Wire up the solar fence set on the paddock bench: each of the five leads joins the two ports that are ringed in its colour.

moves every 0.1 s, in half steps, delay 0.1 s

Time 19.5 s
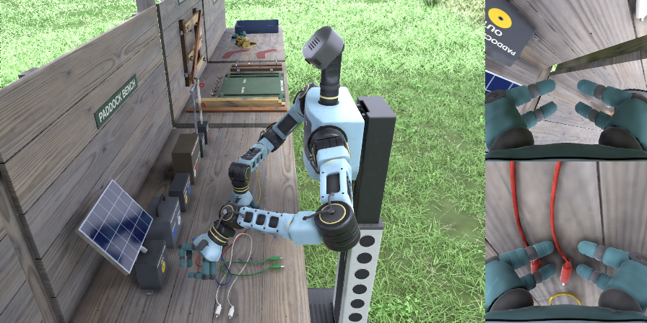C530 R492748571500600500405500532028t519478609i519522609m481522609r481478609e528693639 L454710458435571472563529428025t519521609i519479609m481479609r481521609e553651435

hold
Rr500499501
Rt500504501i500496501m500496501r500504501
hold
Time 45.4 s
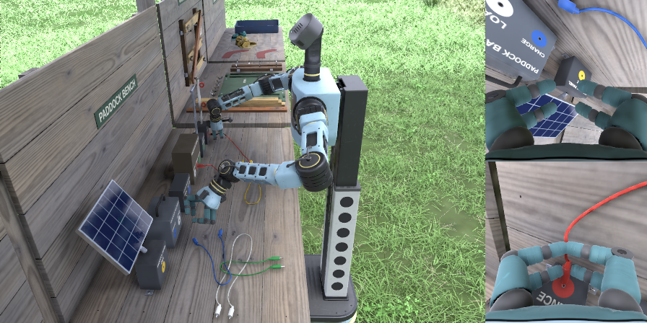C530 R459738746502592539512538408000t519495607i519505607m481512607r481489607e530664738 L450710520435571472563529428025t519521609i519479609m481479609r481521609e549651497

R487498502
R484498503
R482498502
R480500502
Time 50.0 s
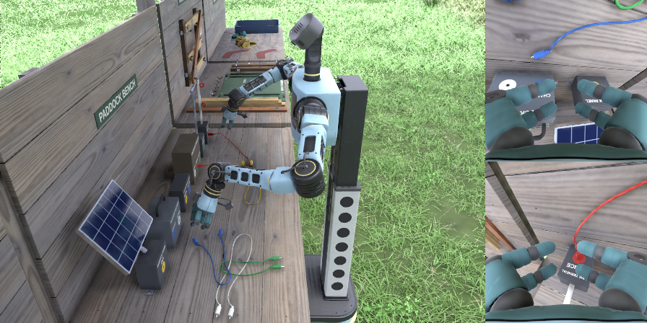C530 R472720744464584540480535409025t519480609i519521609m481521609r481479610e554648750 L453719522458589482509484402025t519521609i519479609m481479609r481521609e545658499

R541438468485514560500 L503518503485574459500
R529456478488508538500 L501520504489576460500
L499520504492576463500
L498522506496578464500
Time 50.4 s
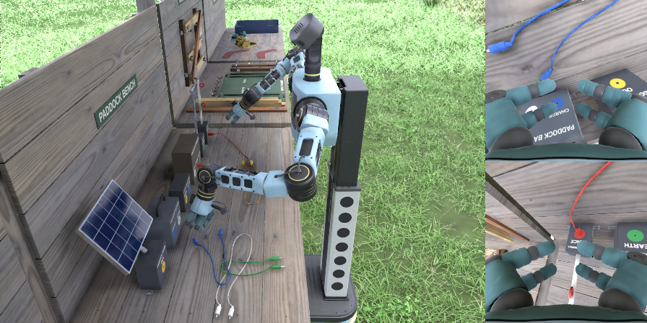C530 R477710739441571539464519409025t519480609i519521609m481521609r481479610e567635751 L454723523475596490462480410025t519521609i519479609m481479609r481521609e540663502

L497522508498578465500
L497528509501580468500
L498532512504576470500
L497536514505558479500
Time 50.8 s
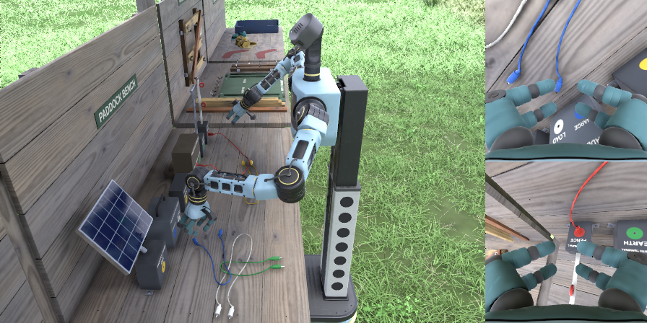C530 R477710739441571538463518409025t519480609i519521609m481521609r481479610e568634751 L453728524492600497422492438025t519521609i519479609m481479609r481521609e533667506

L496534518503534486500
L496524511501516496500
hold
L502502501
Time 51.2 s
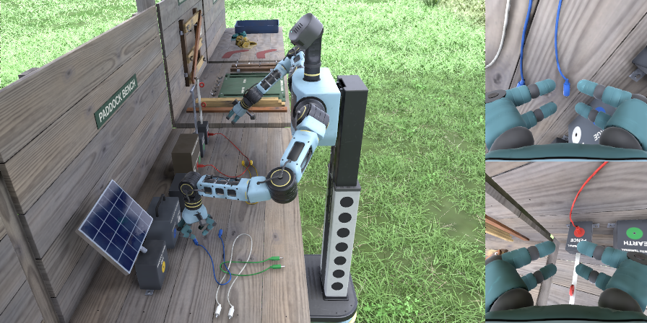C530 R477710739441571538463518409025t519480609i519521609m481521609r481479610e568634751 L453733527500600500410500456025t519521609i519479609m481479609r481521609e527671511

hold
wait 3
L500500500
L501500498
hold
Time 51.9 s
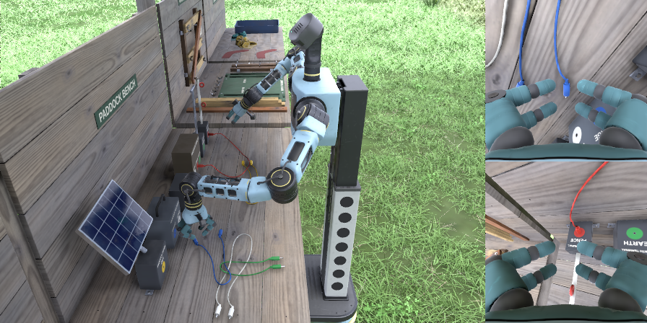C530 R477710739441571538463518409025t519480609i519521609m481521609r481479610e568634751 L453733527500600500410500456025t519521609i519479609m481479609r481521609e528671511

hold
hold
L501522503500494500500t500502501i500498500m500498500r500502500
L501548504500488500500t500502501
L501566504500484500500t500501500
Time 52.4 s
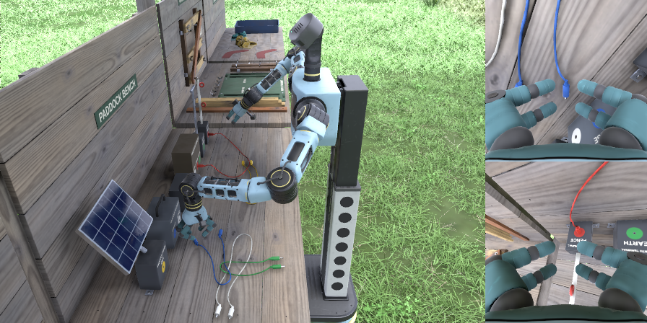C530 R477710739441571538463518409025t519480609i519521609m481521609r481479610e568634751 L453735527500600500411500454027t519522609i519479610m481479610r481521610e527671511

L501570503500484500500
L502560501
L504548501
L502528501
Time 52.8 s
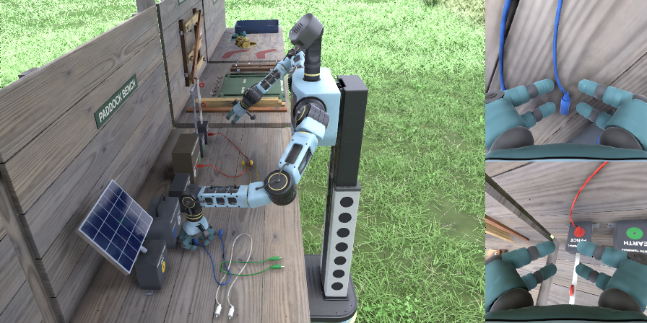C530 R477710739441571538463518409025t519480609i519521609m481521609r481479610e568634751 L452747527500600500415500447029t519522609i519478610m481478610r481522610e526676515

hold
R503500499
hold
hold
Lt500495500i500504500m500505500r500495500
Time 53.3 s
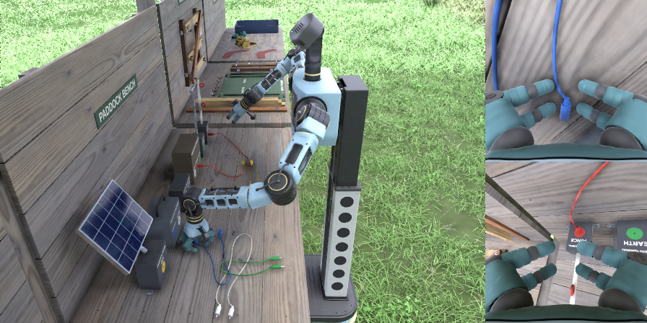C530 R478710739440571538463518409025t519480609i519521609m481521609r481479610e568634751 L452748528500600500415500447028t519522609i519478609m481478609r481522609e526677515

hold
Li500504500
L503504499t500496501i500504501m500504501r500496501
Lt500496501i500504501m500504501r500496501
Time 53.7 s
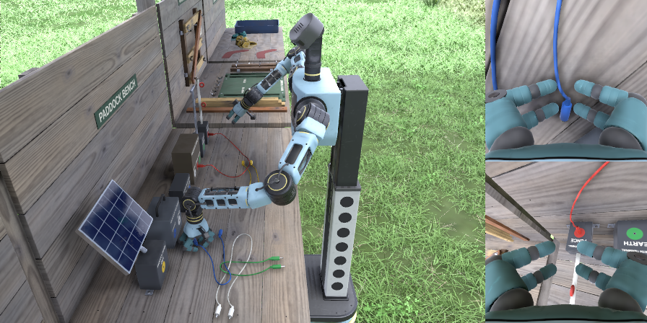C530 R477710739441571538463518409025t519480609i519521609m481521609r481479610e568634751 L452749528500600500415500447020t519517608i519482608m481483608r481518608e526677516

Lt500496501i500504501m500504501r500496501
Lt500496500i500504500m500505500r500495500
Lt500495500i500504500m500505500r500495500
Lt500495500i500504500m500499500r500501500
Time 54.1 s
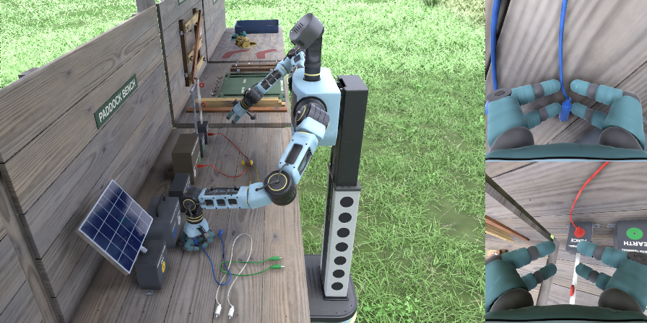C530 R477710739441571538463518409025t519480609i519521609m481521609r481479610e568634751 L452749528499600500415500447010t519512609i519486608m481487609r481514609e526677515

Lt500496500i500504500
Lt500495500i500504500
Lt500496501i500504501
Lt500496501i500504501
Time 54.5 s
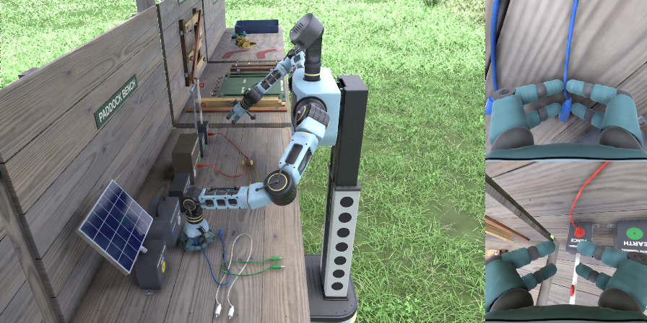C530 R477710739441571538463518409025t519480609i519521609m481521609r481479610e568634751 L452749528499600500415500447001t519507609i519489608m481486608r481515608e526677515

Lt500497498i500505497m500505497r500495497
Lt500491492i500515488m500516489r500484489
Lt500485485i500522477m500523479r500477479
Lt500484484i500523475m500522478r500477477
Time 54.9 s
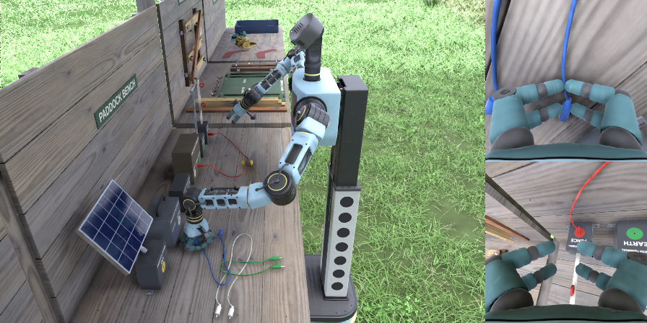C530 R477710739441571538463518409025t519480609i519521609m481521609r481479610e568634751 L452749528500600500415500447000t519506608i519490608m481489607r481513608e526677516

Li500522477
Lt500487488i500520479r500478478
hold
hold
Lm500521480
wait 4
L503500499
L503494499
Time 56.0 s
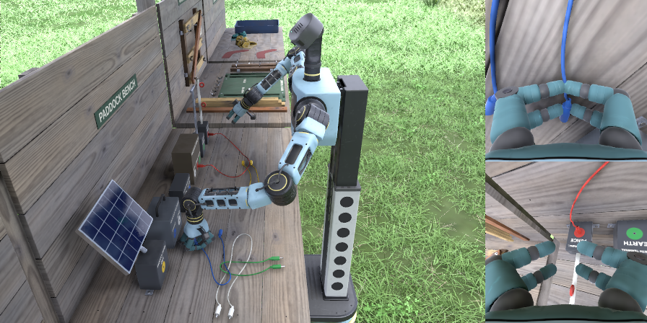C530 R477710739441571538463518409025t519480609i519521609m481521609r481479610e568634751 L452749528499600500415500447000t519503606i519493606m481490606r481512607e526677515

L503488499
L503480499
L503474499
L503468499
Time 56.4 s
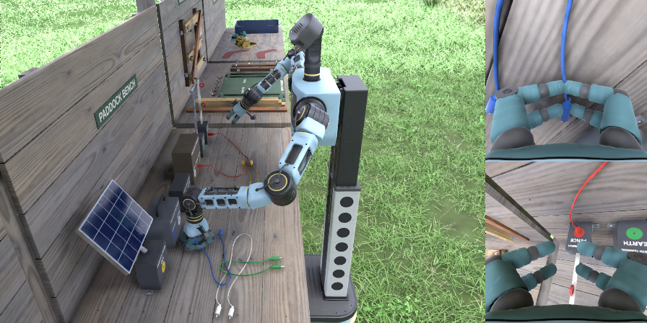C530 R477710739441571538463518409025t519480609i519521609m481521609r481479610e568634751 L452747528500600500415500447000t519503606i519493606m481490606r481512607e526676515

L502466501
L502468501
L503474499
L502482501
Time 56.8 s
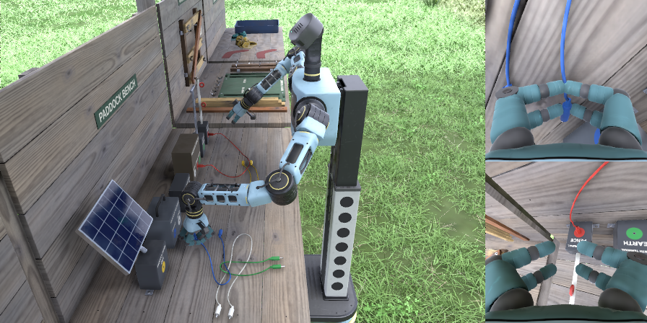C530 R477710739441571538463518409025t519480609i519521609m481521609r481479610e568634751 L452742528500600500415500447000t519503606i519493606m481490606r481512607e527675513

hold
hold
hold
hold
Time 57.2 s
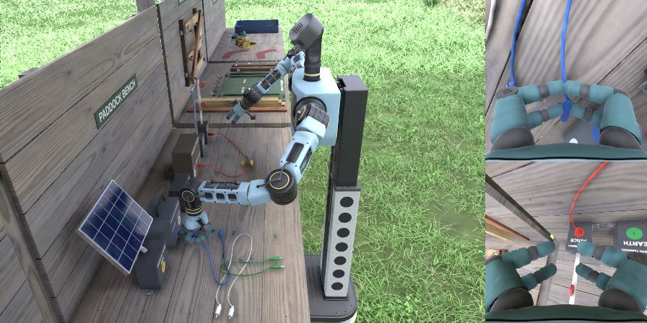C530 R477710739441571538463518409025t519480609i519521609m481521609r481479610e568634751 L452740528500600500415500447000t519503606i519493606m481490606r481512607e527674513

L517482500500480500500
L532466501500458500500
L537452503500434500500
L535450504500420500500
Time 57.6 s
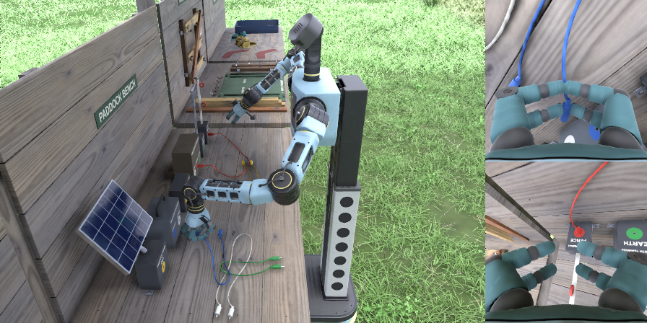C530 R477710739441571538463518409025t519480609i519521609m481521609r481479610e568634751 L455737528500600500424500435000t519503606i519493606m481490606r481512607e529673511

L523458500501410498500
L510472497501408498500
L491498495501414498500
L476522496500426500500
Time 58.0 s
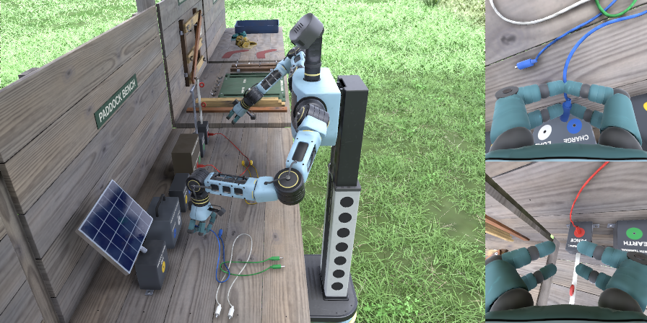C530 R477710739441571538463518409025t519480609i519521609m481521609r481479610e568634751 L459730528500600500466500406000t519503606i519493606m481490606r481512607e533671508

L466534499500452500500
L466532501500476500500
L474520501
hold
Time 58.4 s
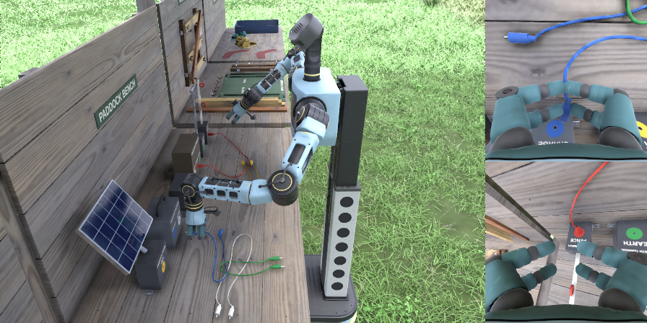C530 R477710739441571538463518409025t519480609i519521609m481521609r481479610e568634751 L453735528500600500494500400000t519503606i519493606m481490606r481512607e528675513

hold
hold
L494508517499492502500
L482516532501482503500
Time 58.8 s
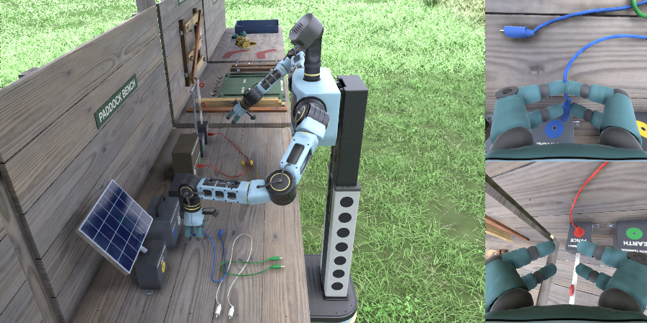C530 R477710739441571538463518409025t519480609i519521609m481521609r481479610e568634751 L452736528500600500494500400000t519503606i519493606m481490606r481512607e527675514

L473518539501476504500
L472514532501474504500
L476508521499482502500
L481504510
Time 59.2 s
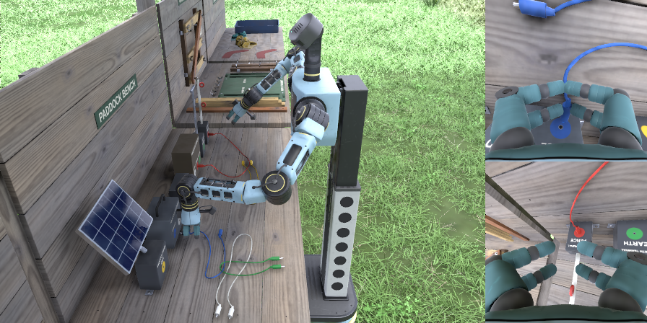C530 R477710739441571538463518409025t519480609i519521609m481521609r481479610e568634751 L447739534498600500507500400000t519503606i519493606m481490606r481512607e524678518

L486500504
L489498500
L489498500
L487498500
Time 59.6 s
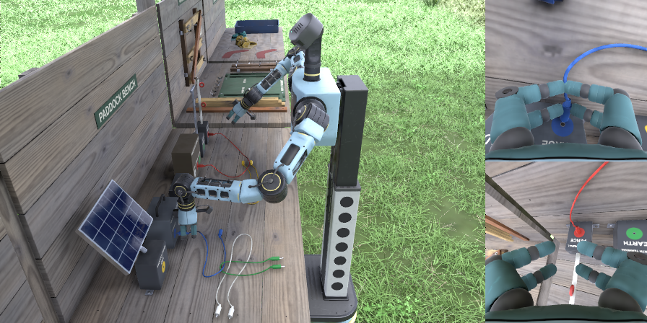C530 R477710739441571538463518409025t519480609i519521609m481521609r481479610e568634751 L444739534499600500510500400000t519503606i519493606m481490606r481512607e521679521

L487498500
L489498500
L489498500
L487500502
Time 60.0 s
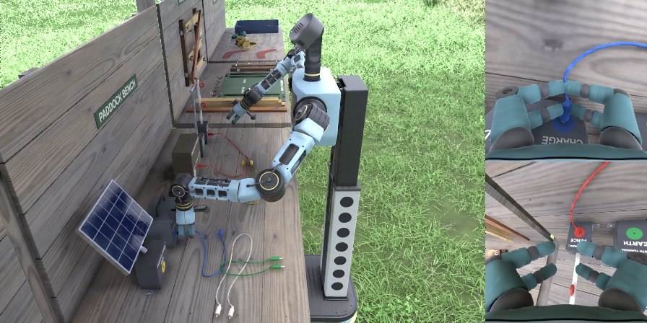C530 R478710739440571538463518409025t519480609i519521609m481521609r481479610e568634751 L443739534499600500510500400000t519503606i519493606m481490606r481512607e519678522

hold
hold
hold
L489500500
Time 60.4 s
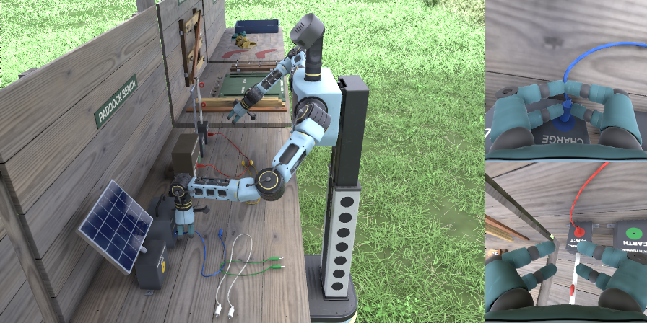C530 R478710739440571538463518409025t519480609i519521609m481521609r481479610e568634751 L442739535498600500510500400000t519503606i519493606m481490606r481512607e518678523

L487500500
R498500499 L485498501
L483498500
hold
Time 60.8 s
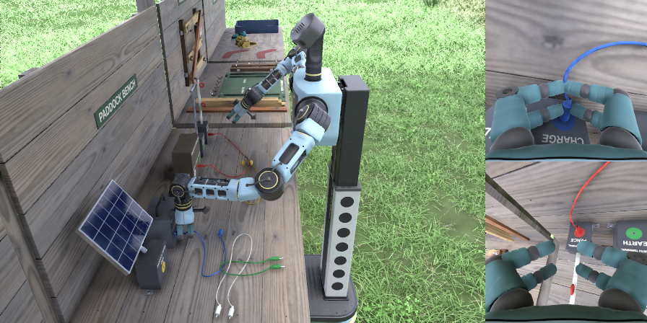C530 R478710739440571538463518409025t519480609i519521609m481521609r481479610e568634751 L441739535498600500510500400000t519503606i519493606m481490606r481512607e517678524

L489500500500500500500
hold
hold
hold
L498500499
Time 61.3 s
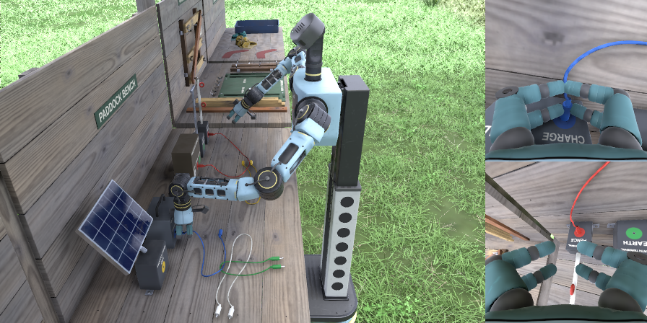C530 R478710739440571538463518409025t519480609i519521609m481521609r481479610e568634751 L441739535498600500510500400000t519503606i519493606m481490606r481512607e517678524

L507500498
hold
hold
hold
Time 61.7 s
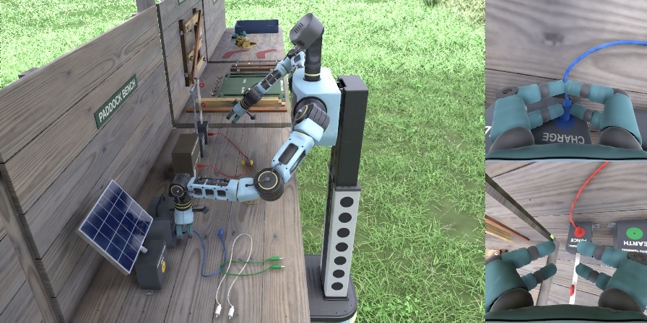C530 R477710739441571538463518409025t519480609i519521609m481521609r481479610e568634751 L441739535497600500510500400000t519503606i519493606m481490606r481512607e518678523

hold
Lt500490490i500518482m500518482r500479480
Lt500500497i500508493m500509493r500489491
L503500499t500512502i500493501m500495501r500503500
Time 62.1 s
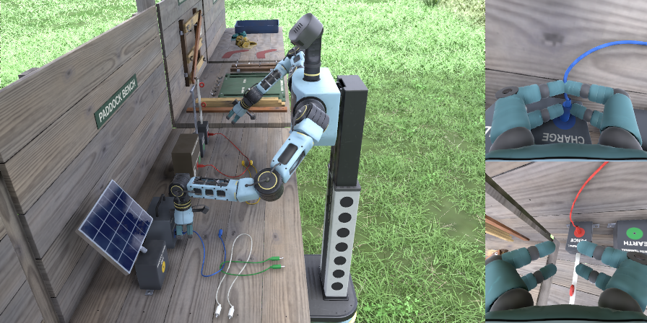C530 R477710739441571538463518409025t519480609i519521609m481521609r481479610e568634751 L441739535498600500510500400000t519503606i519493606m481490606r481512607e518678523

Lt500516503i500486503m500490503r500508502
Lt500516503i500484503m500489502r500509501
Li500489502m500491502r500508502
Lt500503501i500496501m500496501r500503501
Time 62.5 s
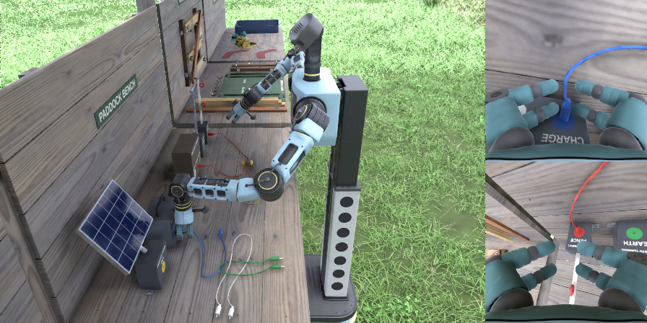C530 R477710739441571538463518409025t519480609i519521609m481521609r481479610e568634751 L441739534498600500510500400023t519520609i519481609m481481609r481519609e518678523

Lm500499500
Li500501500m500501500r500499500
Lt500499500
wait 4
L520474498
L537448496500502500500
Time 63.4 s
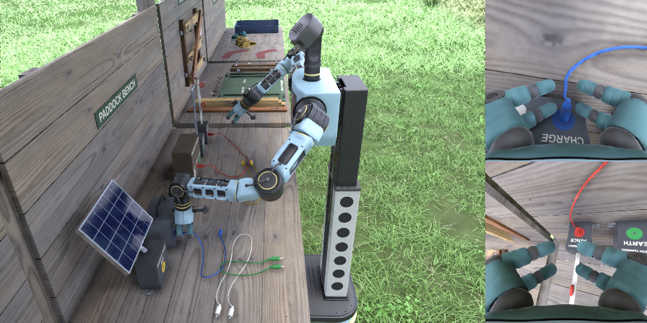C530 R477710739441571538463518409025t519480609i519521609m481521609r481479610e568634751 L441739534498600500510500400026t519521609i519479609m481479609r481521609e518678523

L551434493500518500500
L555438490500538500500
L553456489501560498500
L548476490501574498500
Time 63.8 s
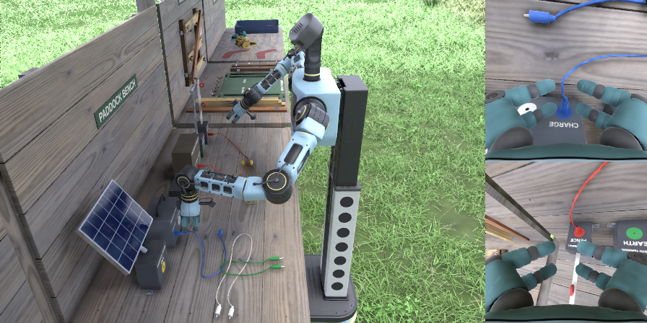C530 R477710739441571538463518409025t519480609i519521609m481521609r481479610e568633751 L449729533497600500497499400026t519521609i519479609m481479609r481521609e524676516

L545490493499584497500
L542498496499586497500
L539504499499586497500
L534506501499584497500
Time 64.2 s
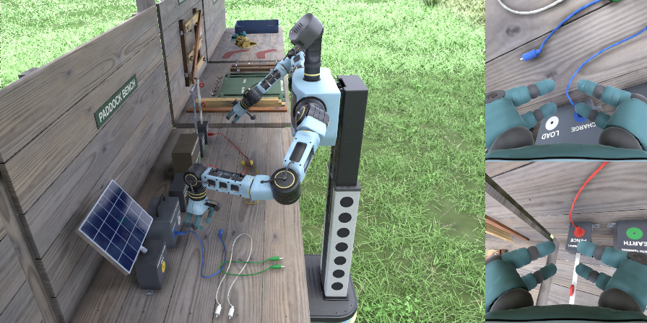C530 R477710739441571538463518409025t519480609i519521609m481521609r481479610e568634751 L457727532498600500450499414026t519521609i519479609m481479609r481521609e530671510

L531508503501584498500
L530508504500584500500
L531510509500586500500
L532512511498586499500
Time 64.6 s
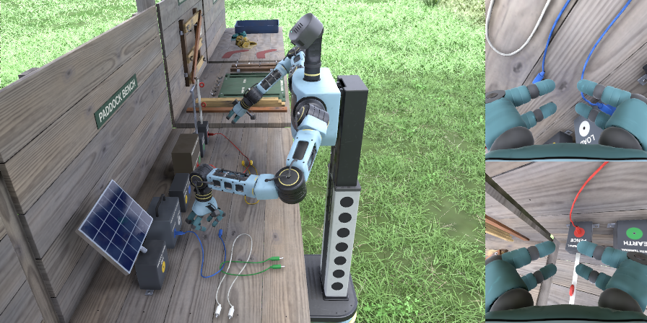C530 R477710739441571538463518409025t519480609i519521609m481521609r481479610e568634751 L462729533499600500414499449026t519521609i519479609m481479609r481521609e533668507

L535516515498584499500
L538518518501580498500
L540518519501560498500
L540514519501536498500
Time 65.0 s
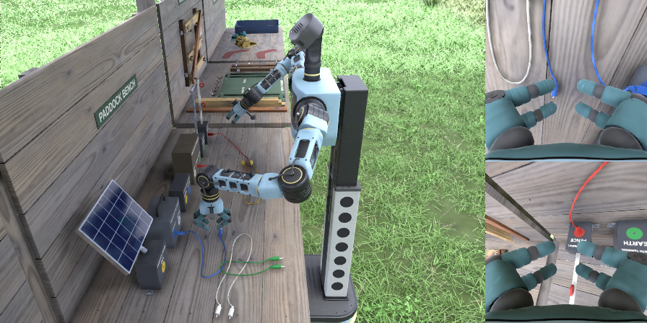C530 R477710739441571538463518409025t519480609i519521609m481521609r481479610e568634751 L468732535500600500400500496026t519521609i519479609m481479609r481521609e536666504

L528508512
hold
hold
L502500501
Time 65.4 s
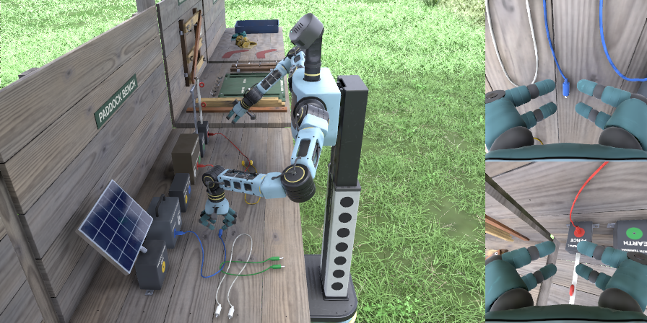C530 R477710739441571538463518409025t519480609i519521609m481521609r481479610e568634751 L472733538500600500400500507026t519521609i519479609m481479609r481521609e539664503

hold
L503504499t500502500i500498500m500498500r500502500
L504524499500496500500
L504546499500492500500
L504564501499490502500
L504568499499490502500
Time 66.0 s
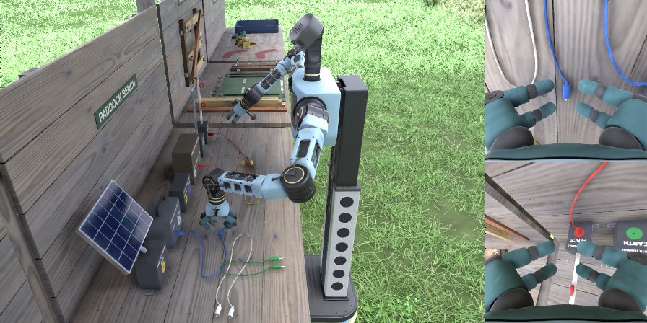C530 R477710739441571538463518409025t519480609i519521609m481521609r481479610e568634751 L472737538500600500400500504029t519522609i519478609m481478609r481522609e539666504

L504558499
L504546499
L503526499
L502512501
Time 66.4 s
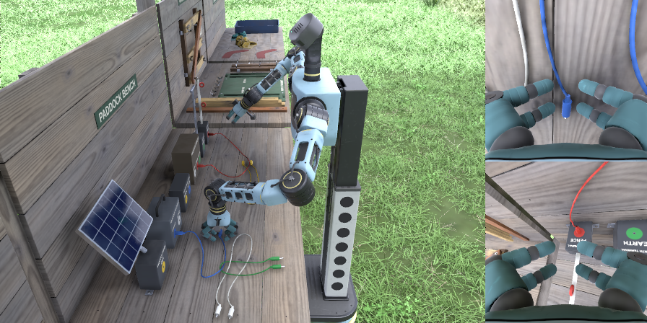C530 R477710739441571538463518409025t519480609i519521609m481521609r481479610e568634751 L472748537500600500400500500029t519523609i519477609m481477609r481523609e538670506

hold
hold
Lt500495500i500505500m500504500r500495500
hold
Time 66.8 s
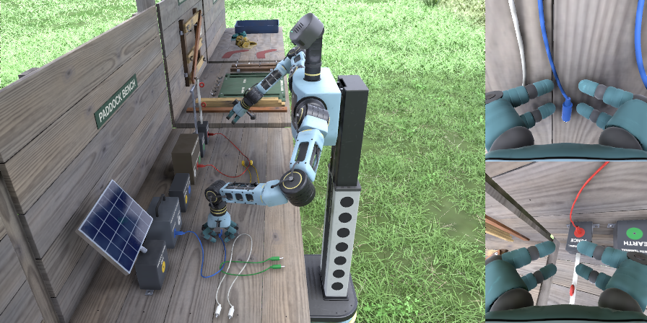C530 R477710739441571538463518409025t519480609i519521609m481521609r481479610e568634751 L472748538499600500400499500029t519522609i519477609m481478608r481522609e538671506

Lt500495500
Lt500496501i500504501m500504501r500496501
L503504499t500496501i500504501m500504501r500496501
Lt500496501i500504501m500504501r500496501
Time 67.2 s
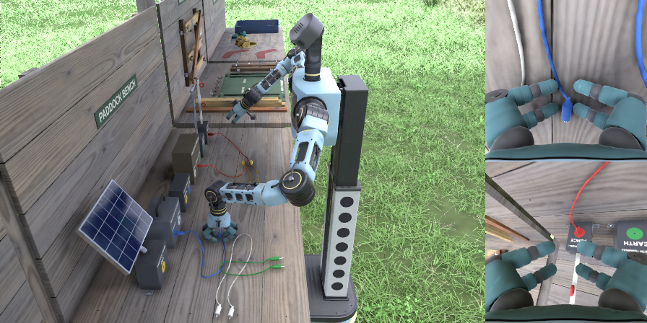C530 R477710739441571538463518409025t519480609i519521609m481521609r481479610e568634751 L472749538499600500400499500017t519516609i519483608m481482608r481517608e538671506

Lt500495501i500504501m500504501r500496501
Lt500495501i500504501m500504501r500496501
Lt500495500i500505500m500504500r500500501
Lt500495500i500505500m500499500r500501500
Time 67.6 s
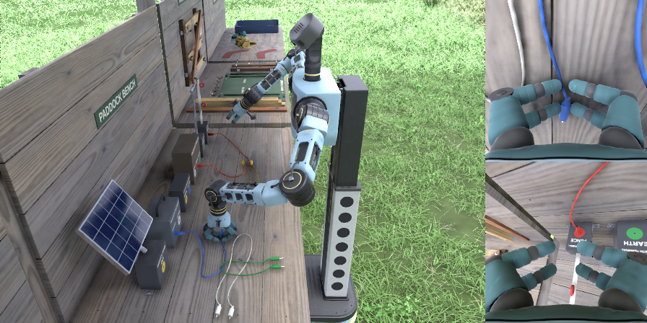C530 R477710739441571538463518409025t519480609i519521609m481521609r481479610e568634751 L472748538499600500400499500007t519510609i519487609m481486609r481513609e538671506

Lt500495500i500505500
Lt500495500i500505500
Lt500495501i500504501
Li500505501
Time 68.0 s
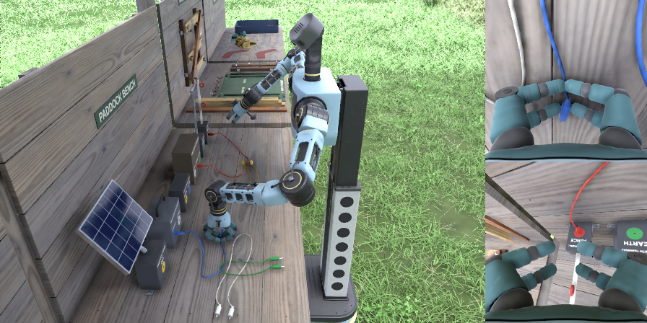C530 R477710739441571538463518409025t519480609i519521609m481521609r481479610e568634751 L472749538500600499400500500000t519505609i519492609m481485608r481514609e538671506

Lt500496500i500505500
Lt500496497i500506496m500505497r500495497
Lt500490491i500515487m500516489r500484489
Lt500485484i500522476m500522479r500478479
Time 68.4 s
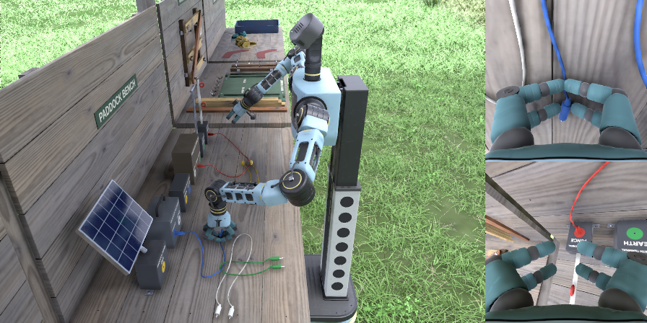C530 R477710739441571538463518409025t519480609i519521609m481521609r481479610e568634751 L472748538500600499400500500000t519504610i519492610m481486608r481513608e538671506

Lt500484482i500524473m500522478r500478477
Lt500484483r500479478
Lm500521480
Li500523474r500479479
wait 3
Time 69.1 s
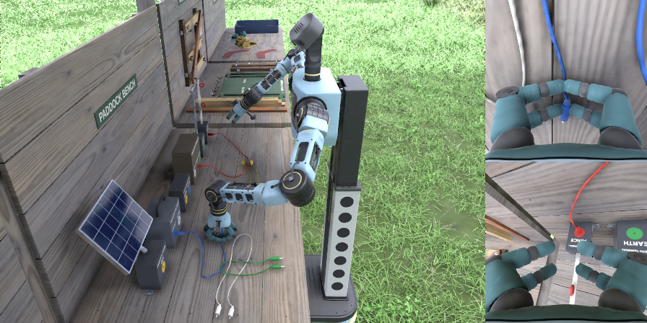C530 R477710739441571538463518409025t519480609i519521609m481521609r481479610e568634751 L472749538500600499400500500000t519503609i519492609m481489607r481511607e538671506

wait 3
L501498498
L501480498
L500452500501498503500
L503416516499486510500
L506396538499470521500
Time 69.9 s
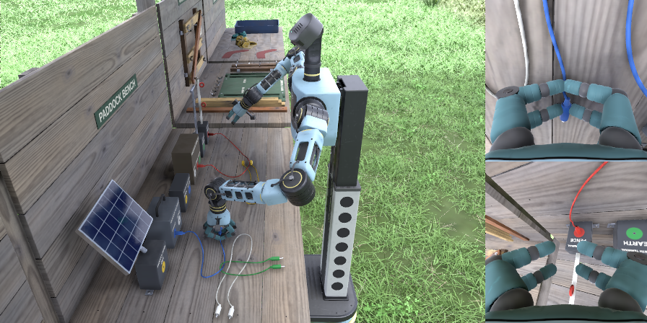C530 R477710739441571538463519409025t519480609i519521609m481521609r481479610e568634751 L472744538499600500400499499000t519503609i519492609m481489607r481511607e539670505

L508404573501450526500
L508428603509432529500
L510460622515420522500
L509484629521414514500
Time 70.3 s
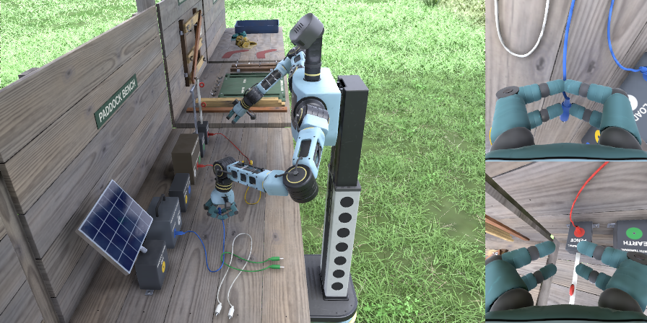C530 R478710739441571538463518409025t519480609i519521609m481521609r481479610e568634751 L473729551484599498406484469000t519503609i519492609m481489607r481511607e540665503

L509496629524414504500
L508500628525414501500
L505502629525414496500
L498506631522414491500
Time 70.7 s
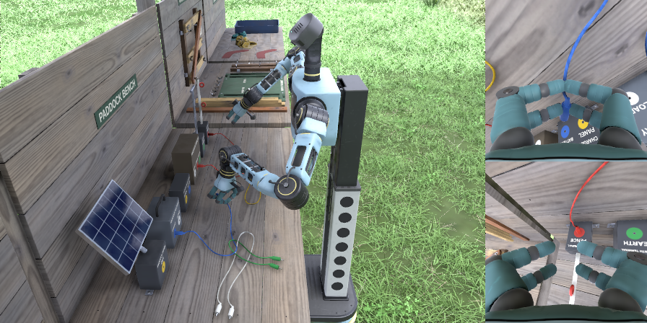C530 R477710739441571538463518409025t519480609i519521609m481521609r481479610e568634751 L474728573480598502435488425000t519503609i519492609m481489607r481511607e535679512

L476514627517416483500
L456522618509422474500
L434528589502438471500
L427532557497456473500
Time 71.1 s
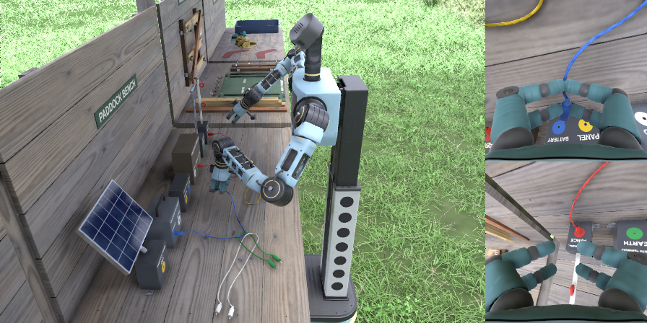C530 R477710739441571538463518409025t519480609i519521609m481521609r481479610e568634751 L469731594491600503478501403000t519503609i519492609m481489607r481511607e525692533

L431528526497474484500
L446522508
L468512499
hold
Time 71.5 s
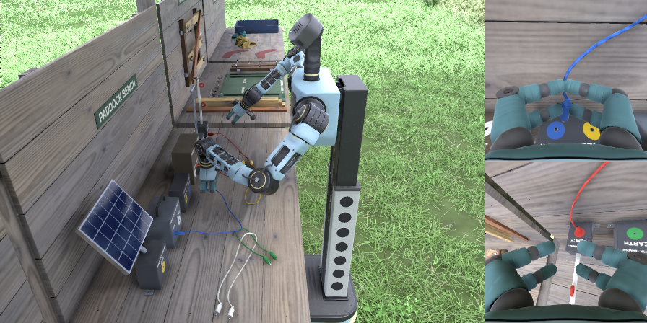C530 R477710739441571538463518409025t519480609i519521609m481521609r481479610e568634751 L458736600501600500493500400000t519503609i519492609m481489607r481511607e514691549

L495500496
hold
hold
hold
